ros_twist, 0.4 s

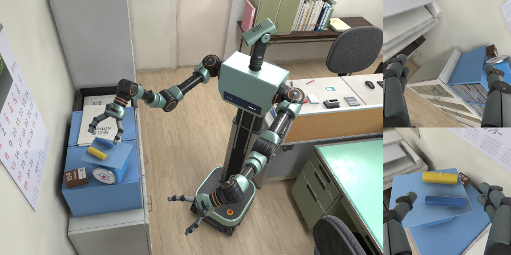R 781 -356 453, 82 8 -57, 16 -98 10, 105, tips 0 -62 145, 12 61 147, -12 61 147. L 835 97 326, 60 -61 -53, -21 -75 63, 126, tips 0 75 145, 12 -74 147, -12 -74 147. Camera 1301 399 1390, -60 -36 -71, -56 83 6

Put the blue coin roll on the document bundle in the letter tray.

right_twist: {linear: {x: 0.013, y: 0.003, z: -0.066}, angular: {x: 0.00, y: 0.00, z: 0.00}}
right_gripper: {position: 0.106}
right_thumb: {thumb_x: 0.000, thumb_y: 0.000, thumb_z: 0.000}
right_index: {index_x: 0.000, index_y: 0.000, index_z: 0.000}
right_middle: {middle_x: 0.000, middle_y: 0.000, middle_z: 0.000}
left_twist: {linear: {x: 0.000, y: 0.000, z: 0.000}, angular: {x: 0.00, y: 0.00, z: 0.00}}
left_gripper: {position: 0.126}
left_thumb: {thumb_x: 0.000, thumb_y: 0.000, thumb_z: 0.000}
left_index: {index_x: 0.000, index_y: 0.000, index_z: 0.000}
left_middle: {middle_x: 0.000, middle_y: 0.000, middle_z: 0.000}
